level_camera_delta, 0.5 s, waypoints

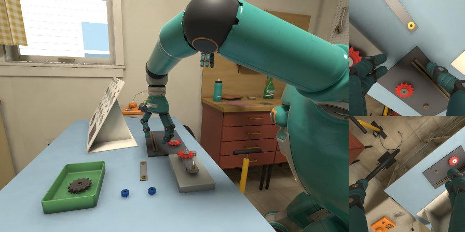R 167 -24 904, 0 100 0, -42 0 -91, 126, tips 0 -75 146, 12 74 147, -12 74 147. L -57 234 589, -1 100 0, -84 -1 55, 66, tips 0 42 146, 12 -41 146, -12 -41 147. Base. Camera 318, 1 26 97, 100 -3 0

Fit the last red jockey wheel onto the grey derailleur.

R500500500 L557527587501481500501t500500500i500500500m500499500 B500500500
